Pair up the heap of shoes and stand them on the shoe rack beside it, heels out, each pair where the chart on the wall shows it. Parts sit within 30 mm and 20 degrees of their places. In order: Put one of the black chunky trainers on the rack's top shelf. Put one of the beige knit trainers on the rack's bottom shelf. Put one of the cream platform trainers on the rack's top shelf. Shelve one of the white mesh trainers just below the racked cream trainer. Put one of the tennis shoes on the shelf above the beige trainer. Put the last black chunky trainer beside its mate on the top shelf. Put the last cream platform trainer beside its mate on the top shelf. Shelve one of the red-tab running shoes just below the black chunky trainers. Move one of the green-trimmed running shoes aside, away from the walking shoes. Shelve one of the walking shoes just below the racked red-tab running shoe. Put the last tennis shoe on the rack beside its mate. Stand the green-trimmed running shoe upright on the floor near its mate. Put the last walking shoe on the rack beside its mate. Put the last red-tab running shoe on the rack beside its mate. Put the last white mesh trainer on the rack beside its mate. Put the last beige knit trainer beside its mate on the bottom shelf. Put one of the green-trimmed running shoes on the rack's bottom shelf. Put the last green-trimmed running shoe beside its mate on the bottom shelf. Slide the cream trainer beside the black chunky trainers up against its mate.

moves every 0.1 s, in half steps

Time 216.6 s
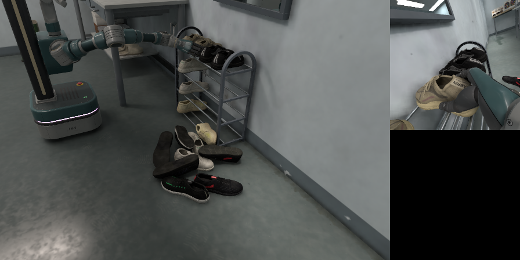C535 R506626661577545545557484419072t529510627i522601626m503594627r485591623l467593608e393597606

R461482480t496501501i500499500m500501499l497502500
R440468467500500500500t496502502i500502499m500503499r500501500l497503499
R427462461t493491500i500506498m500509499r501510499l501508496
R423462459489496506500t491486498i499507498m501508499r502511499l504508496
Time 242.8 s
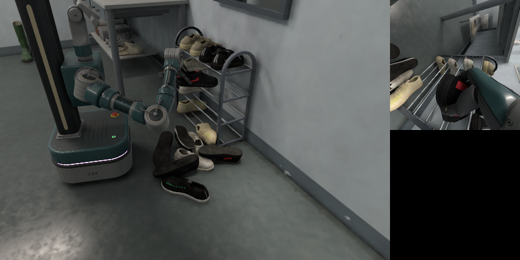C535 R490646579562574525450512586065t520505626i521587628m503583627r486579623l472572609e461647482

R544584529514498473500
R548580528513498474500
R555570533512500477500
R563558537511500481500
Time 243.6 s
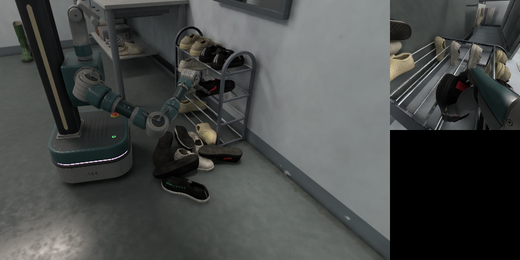C535 R518665593575558532453513587065t520505626i521587628m503583627r486579623l472572609e459660491

R554498531
R548498528
R540498524
R533500522500500500500
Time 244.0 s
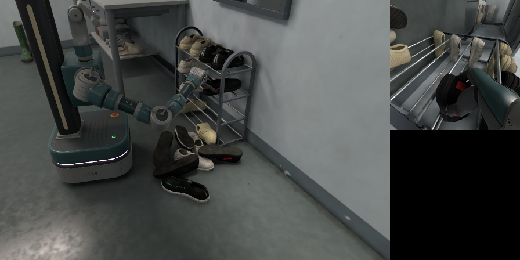C535 R527665598575558532453513587065t520505626i521587628m503583627r486579623l472572609e462658500

R520508512497500503500
R507514505497500505500
R501510502
hold
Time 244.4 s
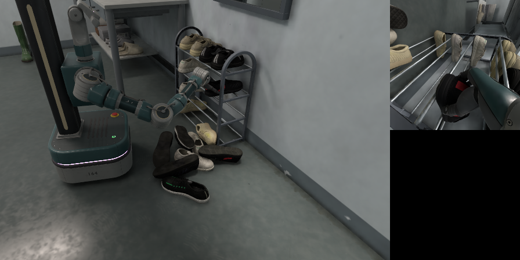C535 R530668600573561531452513587065t520505626i521587628m503583627r486579623l472572609e462657504

hold
R497500500
Rt492515501i500506499m500508500r500508500l500508500
Rt490494499i500507499m500518499r500519499l503507500
Rt490494499i500507499m500519499r501519499l505511499
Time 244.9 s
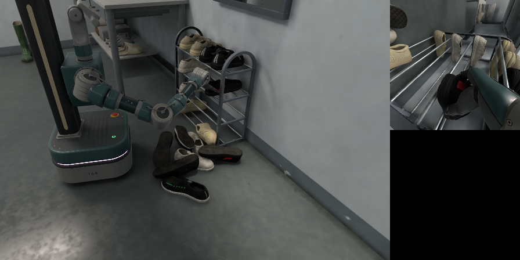C535 R530668600573561531452512587076t513504626i521594627m503596627r486592623l473579610e462657504

R498500501t494492498i500501500m500514499r500516498l506510498
R500500500498498501500t497493499i500501500m500499500r500503500l502508499
Rt498494499i500500499m501493499r500497500l498505500
Rt498496499i500502499r501495500l497504500
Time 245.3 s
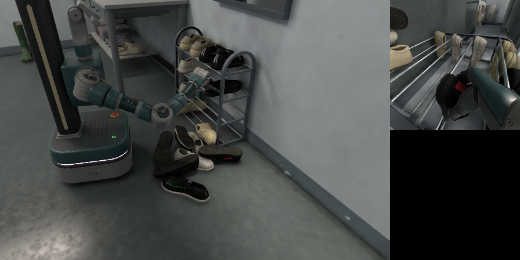C535 R530668600572562532451513586086t509495624i521595627m503598626r486598622l475590608e462657504

R498498501m501497499l497505499
Rt499498499i500500499l498506498
Rl498505498
hold
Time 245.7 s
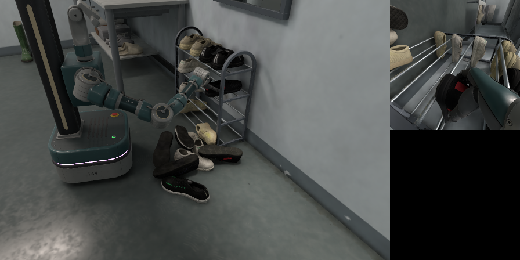C535 R530668600572562532451513586087t508493624i521595626m504596626r487597622l473596607e462657504

hold
hold
R474488487t508498501i500507500m500508500r500508500l500506497
R449474475t508495500i500508500m500510500r500510500l500507496
R431466466500502500500i500508499l500506497
